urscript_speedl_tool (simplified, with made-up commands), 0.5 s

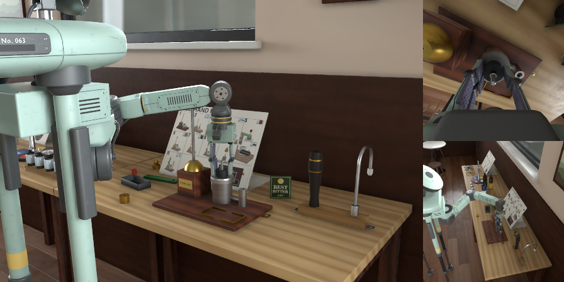R 27 400 1328, 0 100 0, 97 0 -24, 38. Base. Camera 522, 0 23 97, 100 2 0

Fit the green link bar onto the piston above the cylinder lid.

speedl(in_tool([-0.001, -0.001, 0.000, 0.00, 0.00, 0.00]), a=5)
rq_move(131)
set_base([0.000, 0.000, 0.000])
